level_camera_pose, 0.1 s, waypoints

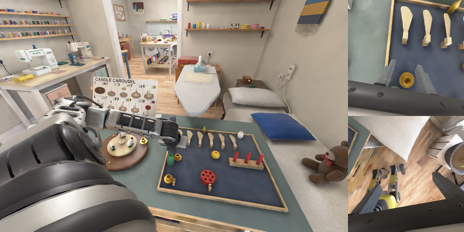R 405 84 -166, 0 100 0, 64 0 -77, 110. L 13 480 452, 15 87 48, 96 0 -29, 43. Base. Head 50 34. Camera 538, 0 56 83, 100 0 0
R601521208500600500564500423110 L503620363515587548596500471043 B500500500 E500500

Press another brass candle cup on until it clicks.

L503618362516589543593501463043 E497500
